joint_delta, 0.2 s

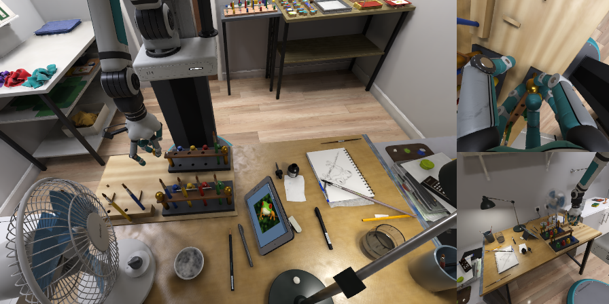R joints 2 21 126 -1 32 -152, 477 -18 149, 1 -1 -100, -87 49 -1, 50, tips 0 -59 147, 16 -5 147, 11 15 151, 13 -17 93, -18 -8 151. Torso joints 699. Base. Camera 964 244 668, -65 -2 -76, 6 100 -7

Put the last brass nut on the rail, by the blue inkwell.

R471494524506489429485t500499500i495502498m495494497r500500500l509504496 B500500500
